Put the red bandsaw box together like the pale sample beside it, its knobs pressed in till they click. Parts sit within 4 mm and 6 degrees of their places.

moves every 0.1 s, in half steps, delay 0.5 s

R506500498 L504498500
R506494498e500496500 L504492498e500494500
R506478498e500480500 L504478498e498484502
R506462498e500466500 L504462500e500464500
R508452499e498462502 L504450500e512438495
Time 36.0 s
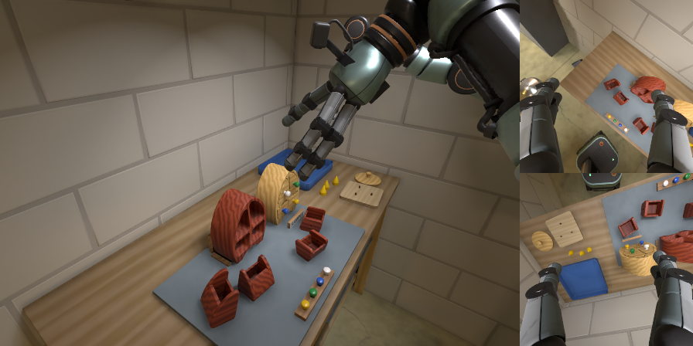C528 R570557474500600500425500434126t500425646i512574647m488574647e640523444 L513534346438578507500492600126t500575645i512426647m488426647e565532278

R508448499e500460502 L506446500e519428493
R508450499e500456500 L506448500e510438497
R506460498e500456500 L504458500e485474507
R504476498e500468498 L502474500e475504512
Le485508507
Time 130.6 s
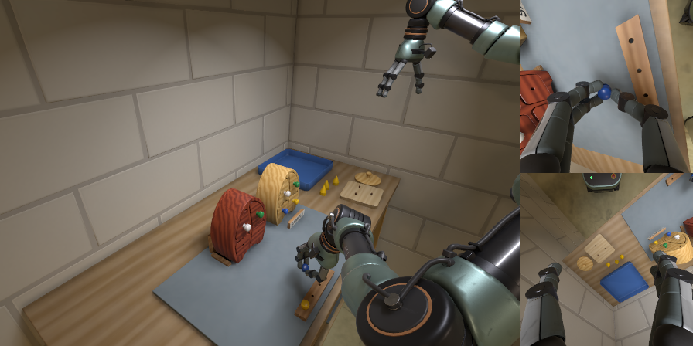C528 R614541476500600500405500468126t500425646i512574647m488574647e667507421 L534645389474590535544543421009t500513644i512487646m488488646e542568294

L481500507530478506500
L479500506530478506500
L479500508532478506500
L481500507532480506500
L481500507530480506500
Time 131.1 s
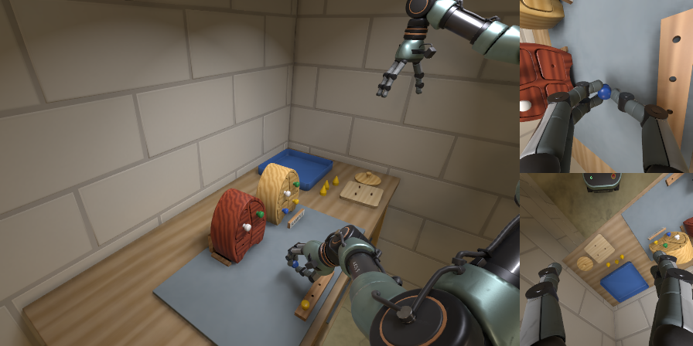C528 R614541476500600500405500468126t500425646i512574647m488574647e667507421 L528645392460575553554565447009t500513644i512487646m488488646e544567289

L479498508530480506500
L477500510530478506500
L475500510532478506500
L475500510532478506500
L475500510532480506500
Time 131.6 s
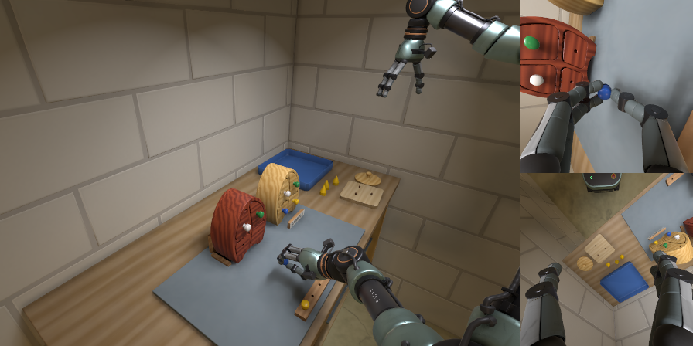C528 R614541476500600500405500468126t500425646i512574647m488574647e667507421 L521645394445556562558579480009t500513644i512487646m488488646e557581285

L475500510532480504500
L475500510530480504500
L475498512530480504500
L475498512530480504500
L475500510528482504500
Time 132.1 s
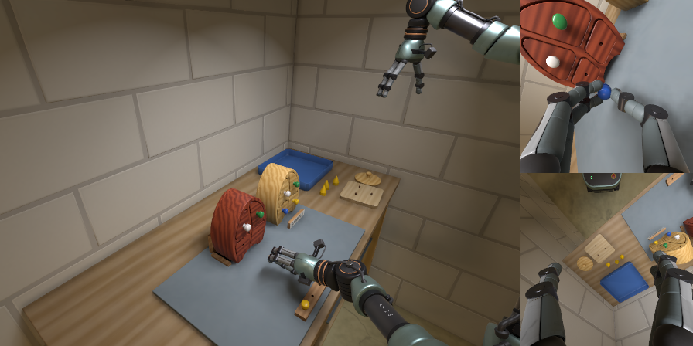C528 R614541476500600500405500468126t500425646i512574647m488574647e667507421 L513646398429532562554582519009t500513644i512487646m488488646e573597290

L477500512524486504500i500521490
L477498514516490503500
L475496516508494501500
L475496516
L485496511
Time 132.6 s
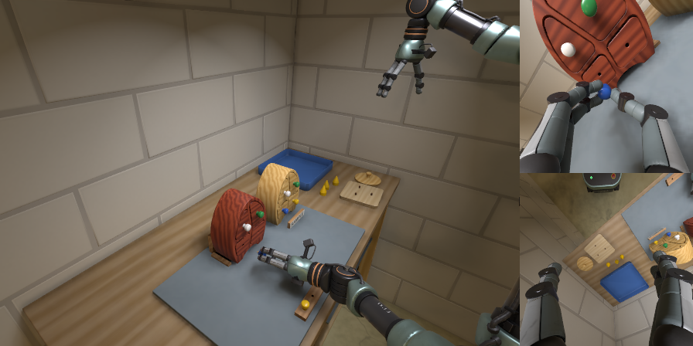C528 R614541476500600500405500468126t500425646i512574647m488574647e667507421 L505646401417514554545574550009t500513644i512487646m488488646e580605301

hold
L502498498
hold
hold
L498496500
